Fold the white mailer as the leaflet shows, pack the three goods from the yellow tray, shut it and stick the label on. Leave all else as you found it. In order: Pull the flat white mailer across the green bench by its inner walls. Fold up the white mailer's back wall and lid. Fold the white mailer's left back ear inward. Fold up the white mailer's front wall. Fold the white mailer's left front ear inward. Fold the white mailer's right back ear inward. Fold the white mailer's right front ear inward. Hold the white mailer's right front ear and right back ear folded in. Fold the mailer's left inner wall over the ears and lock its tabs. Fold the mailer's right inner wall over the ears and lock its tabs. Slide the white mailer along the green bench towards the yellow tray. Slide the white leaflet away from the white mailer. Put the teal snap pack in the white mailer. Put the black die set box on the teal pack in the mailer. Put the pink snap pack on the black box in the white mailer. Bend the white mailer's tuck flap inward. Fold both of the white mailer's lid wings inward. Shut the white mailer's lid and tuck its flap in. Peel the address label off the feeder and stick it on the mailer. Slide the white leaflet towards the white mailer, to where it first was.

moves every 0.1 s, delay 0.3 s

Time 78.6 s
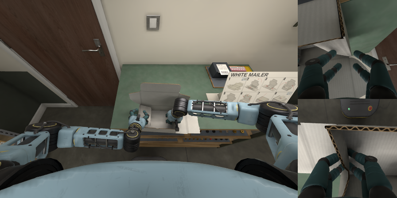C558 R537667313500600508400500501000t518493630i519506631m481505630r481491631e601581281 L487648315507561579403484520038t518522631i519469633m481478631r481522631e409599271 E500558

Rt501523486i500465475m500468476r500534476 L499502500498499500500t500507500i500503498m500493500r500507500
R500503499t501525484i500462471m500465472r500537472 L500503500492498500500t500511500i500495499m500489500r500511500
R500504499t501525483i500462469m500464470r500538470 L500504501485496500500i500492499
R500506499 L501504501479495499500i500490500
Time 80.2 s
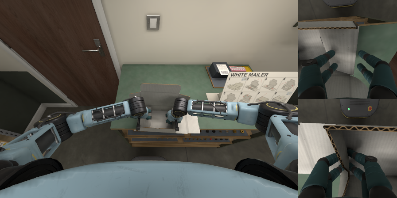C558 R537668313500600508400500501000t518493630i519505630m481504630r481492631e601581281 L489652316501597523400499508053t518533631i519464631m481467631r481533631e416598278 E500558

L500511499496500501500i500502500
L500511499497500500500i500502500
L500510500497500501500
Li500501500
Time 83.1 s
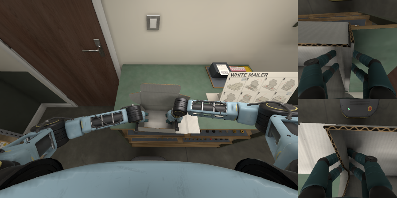C558 R537668313500600508400500501000t518493630i519505630m481504630r481492631e601581281 L485664317502594533400500506031t518514631i519468631m481472631r481511631e413600274 E500558

Lt500481489i500524487m500530482r500468475
hold
hold
L503500499i500525487m500531482
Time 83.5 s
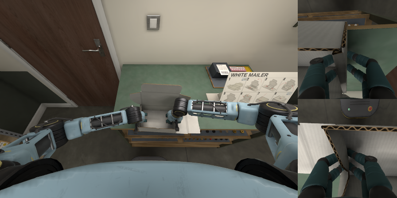C558 R538668313500600508400500501000t518493630i519505630m481504630r481492631e601581281 L485664317502594534400500506003t518504627i519485627m481485628r481504628e413600273 E500558

L504502499
L504503499
L504504499
L504505499
L504506499
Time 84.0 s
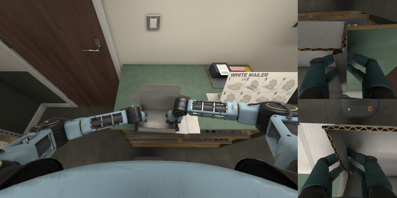C558 R538668313500600508400500501000t518493630i519505630m481504630r481492631e601581281 L485665317502594534400500506003t518504627i519485628m481485628r481504628e413600273 E500558

L504507499
L504506499t500485492i500519491m500524488r500474482
L504505499t500495498i500507498m500509497r500490495
L505503499t500501500i500499500m500499500r500501500
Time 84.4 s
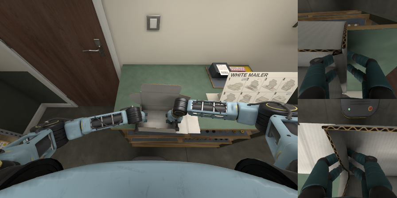C558 R538668313500600508400500501000t518493630i519505630m481504630r481491631e601581281 L485665317502594534400500506003t518504627i519485628m481485628r481504628e414600273 E500558

L505501499
L504498499499500500500
L503487500494500500500
L503476500488500501500t500497499
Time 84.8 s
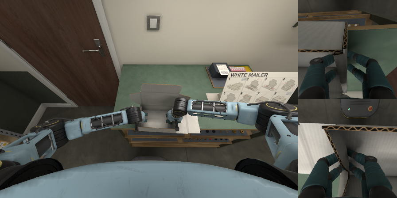C558 R538668313500600508400500501000t518493630i519505630m481504630r481492631e601581281 L485665317502594534400500506006t518506628i519484628m481484628r481506629e414600273 E500558

L502467501483500501500r500496499
L502463501481500501500t500496498r500495498
L502462501480500501500t500495498r500495498
L502463501481500501500t500505502i500498503m500494502r500503501
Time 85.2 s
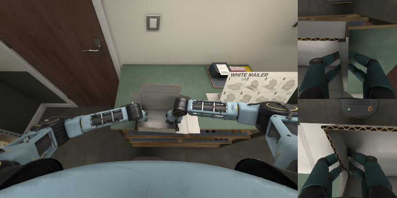C558 R537668313500600508400500501000t518493630i519505630m481504630r481492631e601581281 L485661317501596527400500506008t518508628i519484628m481484628r481508629e414599274 E500558

L502473501486501501500t500497500i500509499m500510498r500490496
L502486500t500487493i500524489m500526488r500476485
Lt500477486i500536478m500538478r500466474
L500501499t500503504i500496504m500496504r500505505
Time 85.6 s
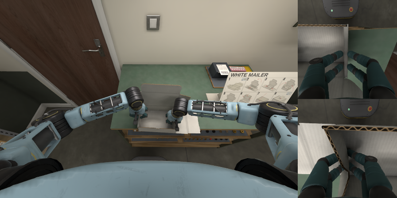C558 R537668313500600508400500501000t518493630i519505630m481504630r481492631e601581281 L485650316500600507400500506010t518508629i519483629m481482629r481507629e416596280 E500558

L500502500i500495505m500497504r500505505
L500503500t500503504i500496504m500498503
L500505500t500499501i500501502m500502501r500502502
L500506500i500503501m500504500r500500501
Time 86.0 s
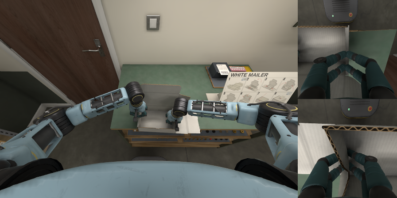C558 R537668313500600508400500501000t518493630i519505630m481504630r481492631e601581281 L486648316500600502400500506000t518503627i519492627m481490628r481500626e417595282 E500558

L500505499i500504500m500504500
L500503499i500505500m500504500
Li500505500m500505500
Li500505500m500505500
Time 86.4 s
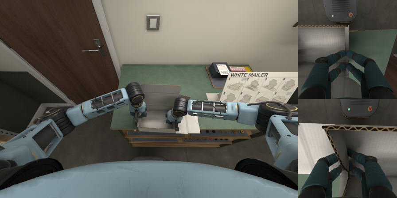C558 R537668313500600508400500501000t518493630i519505630m481504630r481492631e601581281 L486649317500600502400500506000t518505631i519490631m481489631r481505631e418595281 E500558

R500500500500500500500 Lt500495498i500508496m500507497r500492496
Lt500494497i500509495m500508496r500490495
Li500509495r500489495
Lm500508496
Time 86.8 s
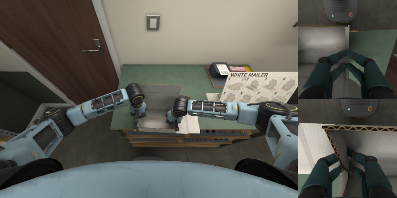C558 R537668313500600508400500501000t518493630i519505630m481504630r481492631e601581281 L486650316500600502400500506000t518505631i519492632m481492632r481505632e417595281 E500558

Lt500494498
R500501499
R499504498 L500503499
R499506498501499500500 L500506499
R499507498 L500508499
L500510499
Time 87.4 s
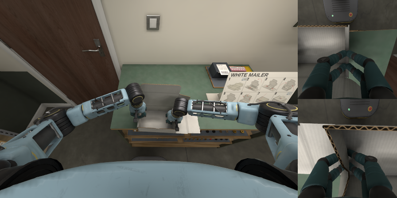C558 R537668313500600508400500501000t518493630i519505630m481504630r481492631e601581281 L486650316500600502400500506000t518504631i519492631m481492631r481504631e417595281 E500558

L500510499
L500510499
hold
hold
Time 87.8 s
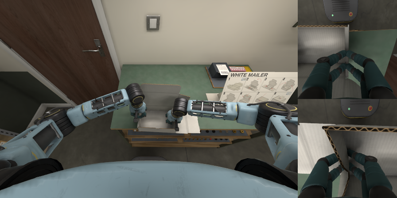C558 R537668313500600508400500501000t518493630i519505630m481504630r481491631e601581281 L486650317500600503400500506000t518503631i519492631m481492631r481503630e418596282 E500558

L500503499
L501496499499500499500t500496498i500508497m500507497r500494498
L505491499t500499499i500503499m500502499r500498499
L511487498501500499500t500507500i500495500m500495500r500506500
L522488498503500500500t500518500i500483500m500483500r500518500
R500506498501500500500 L531493498504500500500t500518500i500486500m500487500r500518500
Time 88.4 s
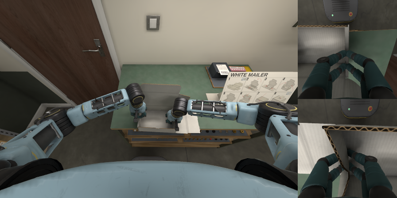C558 R537668313500600508400500501000t518493630i519505630m481504630r481492631e601581281 L486650317500600502400500506000t518504631i519492631m481492631r481503630e418596282 E500558

L535500499505500500500m500490500
L535506498505500499500r500507500
L526521499
L517536500
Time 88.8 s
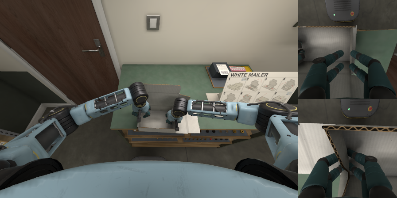C558 R537668313500600508400500501000t518493630i519505630m481504630r481492631e601581281 L491647316500600504400500506021t518518631i519481631m481481631r481516631e422596283 E500558

L509547501501500500500
L505549502
L503540501
L501529500
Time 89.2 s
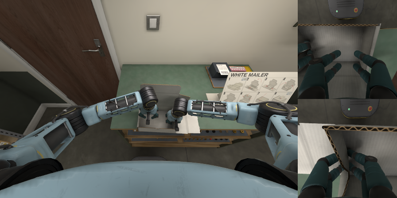C558 R537668313500600508400500501000t518493630i519505630m481504630r481492631e601581281 L501652316501600508400500506030t518523631i519477631m481477631r481522631e429598283 E500558

L500520499
L499515499
L498510500
hold
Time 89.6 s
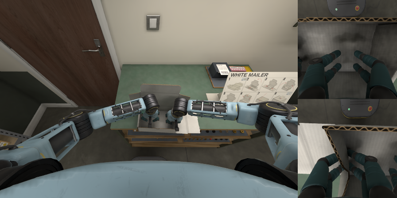C558 R537668313500600508400500501000t518493630i519505630m481504630r481492631e601581281 L503665317500600508400499506030t518523631i519477631m481477631r481523631e433601281 E500558

Lt500500501
Lt500499500i500502500m500504499r500496499
Lt500496500i500507499m500509498r500491498
Lt500493498i500511497m500513496r500488496
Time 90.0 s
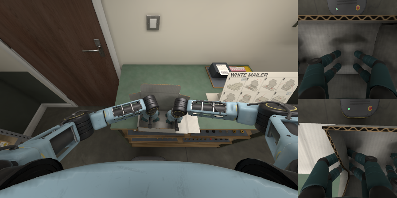C558 R537668313500600508400500501000t518493630i519505630m481504630r481492631e601581282 L503668317501600508400500506029t518523630i519478630m481477631r481523631e434601281 E500558

R500506498t500514493i500479488m500479488r500522488 Lt500493499m500510497
R500505498t500501500i500501500m500501500r500501500 L498509499t500494499i500510498m500504499r500496499
R500504498t500498500i500502500m500502500r500498500 Lt500497500i500502500m500498500r500502501
R500503498t500496500i500504500m500504500r500496500 Lt500499501i500497501m500495501r500505502
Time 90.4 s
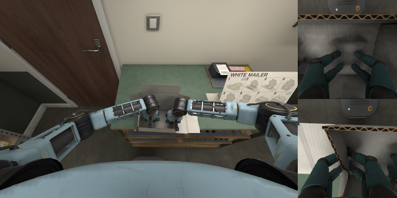C558 R537668313500600508400500501000t518493630i519505630m481504630r481492631e601581282 L503668317501600508400500506029t518523630i519478630m481484630r481516629e434601282 E500558

R501502498t501488501i500512501m500513500r500490500 Lt500500502i500495502m500494502r500506502
R501500499t501485501i500516501m500516500r500488499 Li500494503m500494502r500506502
R501499499t501484502i500518502m500512501r500491500 Lt500501502i500493502
R500498500t501486501i500516501m500506500r500496500 Li500493502m500496501r500504501
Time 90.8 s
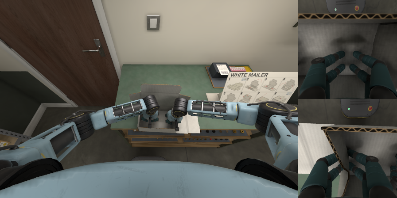C558 R537668313500600508400500501000t518491629i519507629m481507630r481489631e601581281 L503668317499600508400499506017t518520628i519487628m481486628r481514629e435601281 E500558

R502489499502501500500t500493501i500512501 L500508499
R507472496504502500500t500501500i500498500m500496499r500504499
R511456494506503500500t500512498i500482496m500486496r500514496 Lt500501501i500494502m500498500
R513447492507503500500t500504500i500496500m500500501r500501500 Lr500501500
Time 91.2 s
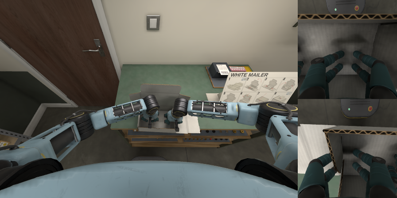C558 R537668313500600508400500501031t519475631i519523631m481521631r481478631e601581281 L503668317499600508400499506020t518521629i519485629m481481630r481519630e435601281 E500558

R520452492507502501500t500501500i500498500m500500501r500501500
R532465492508499503500t500507498i500491497m500494497r500507497
R544480492508495505500t500500501i500502501m500505501r500496501 Lt500500501i500496502m500502500r500499500
R553491491508493507500m500505501 Lt500499501i500497501m500503499r500497499
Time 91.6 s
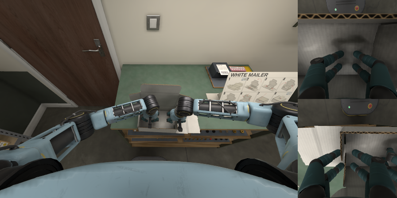C558 R540656311500599514400500503020t519480630i519517629m481514629r481485629e607576278 L503668317499600508400499506021t518521629i519485629m481479630r481521631e435601281 E500558

R550507486508492510500 Lm500504499
R538526475509492514500
R528540464511497514500 Li500496502m500501500
R525543453513505512500 Lm500499501r500501501
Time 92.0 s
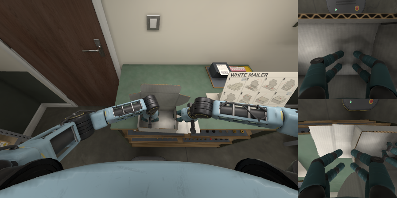C558 R552647309495597523400494499021t519480631i519517630m481517630r481483630e619567265 L503668317500600508400499506021t518521629i519485629m481480630r481520630e435601281 E500558

R527540445514513509500r500499500 Lt500500501i500495502m500498501
R529537440514519507500 Lr500502501
R527536446518518503500 Li500494502m500498500
R522537460526514495500
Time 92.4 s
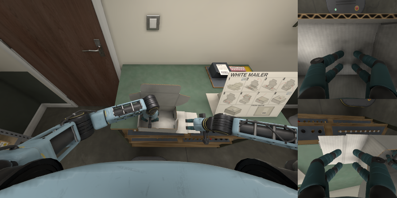C558 R563657300480592534402481495026t519479631i519521631m481521631r481480631e626562249 L503668317499600508400499506021t518521629i519485629m481481630r481519630e434601281 E500558

R516538479534507487500e482557509 Lt500501501r500501500
R511538495540502479500
R505530508539500479500 Lr500501500
R501519516531500484500 Lt500500501i500495502m500501500r500499500
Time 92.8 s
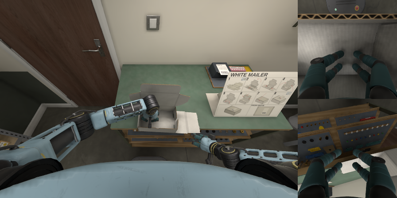C558 R572668285485585551403478508026t519479631i519521631m481521631r481479631e626564243 L503668317499600508400499506021t518521629i519485629m481480630r481520631e434601282 E500558

R500509523523501491500 Lt500498501i500497501m500503499r500498499
R500504528516501495500 Lr500497499
R500494525511501497500
R500479517 Lt500499501m500501500r500499500
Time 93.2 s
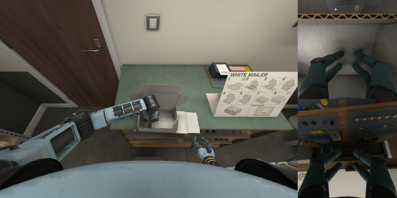C558 R577679284501559581400495505026t519479631i519521631m481521631r481479631e617585246 L503668317499600508400499506021t518522629i519485629m481479630r481521631e434601282 E500558

R498466510 Li500496502m500499501r500501500
R495458507499500500500 Lt500500501m500498501
R490456508497500501500 Li500495502r500502501
R486457509496500501500
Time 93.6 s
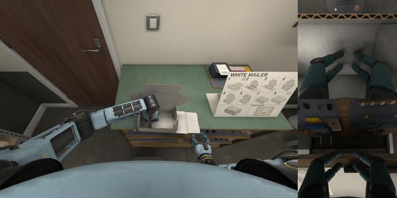C558 R577678292505543590400500505026t519479631i519521631m481521631r481479631e614590247 L503668317499600508400499506021t518521629i519484629m481481630r481519630e434601281 E500558

R481459511496500500500m500501500 Lt500501501i500494502m500498500
R477461512496500500500e508482505 Lr500501500
R473464514496500500500e505488506
R470468516496500501500e502494508
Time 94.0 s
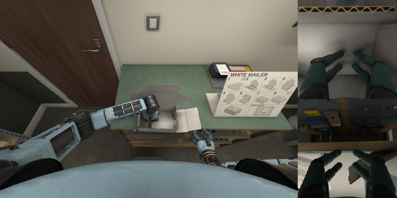C558 R575665295505545589400500505026t519479631i519521631m481521631r481479631e620580246 L503668317499600508400499506021t518521629i519484629m481480630r481520631e434601282 E500558

R467473518495500501500 Lt500499502i500496502m500502500r500499500
R465477521495500501500 Lt500498501i500497501m500504499r500497499
R464481523494500500500 Li500498501r500496499
R463484524494500500500 Lt500499501i500497502m500502500r500498500
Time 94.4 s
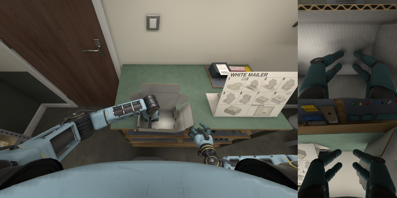C558 R567653298505550587400500505026t519479631i519521631m481521631r481479631e622576247 L503668317499600508400499506021t518522629i519484629m481478630r481521631e434601282 E500558

R469488520 Lt500500501i500496501m500499500r500501500
R480493513497500500500 Li500496502m500498501
Li500495501r500502500
R496499502 Lt500501501r500502500
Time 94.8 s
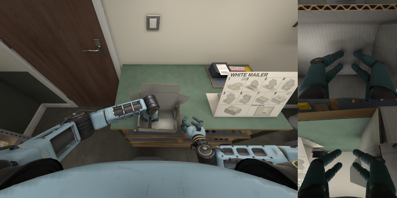C558 R556646306505555583400500506026t519479631i519521631m481521631r481479631e619579252 L503668317499600508400499506021t518521630i519484629m481482630r481518630e434601282 E500558

Ri500502501 Li500494502m500498500
Ri500503501
R498500500t500495500i500509500m500505500r500494500
R494497501496500501500t500488500i500517500m500512500r500488500 Lt500500501i500496502m500501500
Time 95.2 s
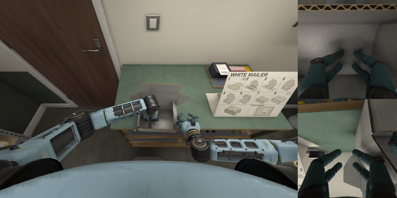C558 R551645309504557582400500505024t519479631i519519631m481521631r481479631e617581255 L503668317499600508400499506021t518521630i519484629m481480631r481520630e434601282 E500558

R488494502492500501500i500519499 Lt500499501i500497502m500502500r500498500
R484492503489500501500i500517499 Lm500503500r500497500
R482492503488499500500i500512498
R481495504485499501500i500513499 Lm500501500r500499500
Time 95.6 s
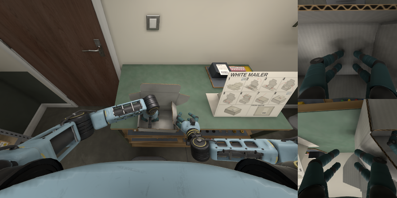C558 R550644309504559581400500505040t519471632i519528632m481528631r481472631e617581255 L503668317499600508400499506022t518522630i519484629m481479630r481521630e434601282 E500558

R481499506482500501500i500514500 Lt500499501i500495501m500499500r500501500
R482505507480500501500 Lt500500501m500498500r500502500
R484509507479500501500e488501523
R487513507479500501500i500508501 Li500495502m500498500r500502500
